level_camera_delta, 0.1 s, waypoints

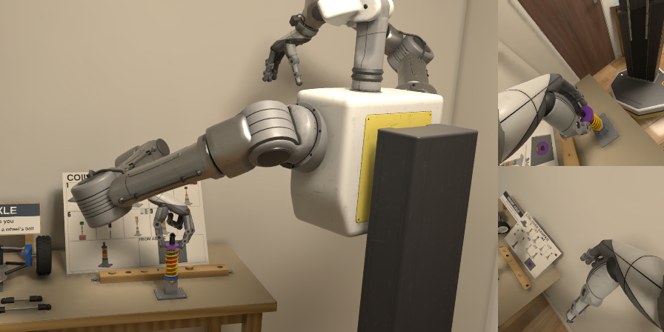R 103 150 1878, 0 100 0, -65 0 76, 104, tips 9 -10 133, 25 112 135, 7 113 135, -11 113 131. L -166 585 1685, 1 100 -7, -98 0 -21, 31, tips 14 -25 134, 26 -72 135, 7 -72 135, -11 -46 61. Base. Camera 734, 1 21 98, 100 -6 0

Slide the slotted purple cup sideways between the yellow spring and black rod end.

R500500500t500500500 L499500503503500501486t501491498i499507498m500502499r500500501 B501500500
